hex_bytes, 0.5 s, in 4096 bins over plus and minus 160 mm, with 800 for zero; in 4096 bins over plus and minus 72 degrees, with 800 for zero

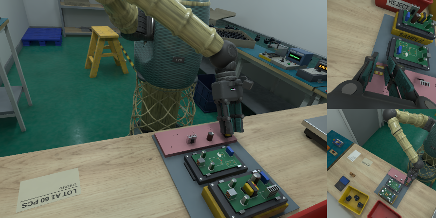R 257 376 492, 21 81 -54, -93 0 -36, 26. Camera 441, 6 56 83, 99 -11 0

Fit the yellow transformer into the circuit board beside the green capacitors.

9F19C079A606805AB1FF7
